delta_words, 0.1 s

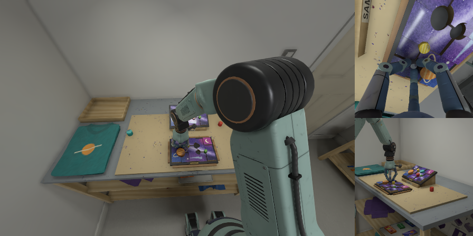R 18 624 359, 1 100 0, 1 0 -100, 15, tips 0 -15 147, 12 7 147, -14 8 146. Base. Camera 678, 0 74 68, 100 0 0

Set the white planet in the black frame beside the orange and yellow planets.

R open 4t500498500i503502500m499500500 B500500500
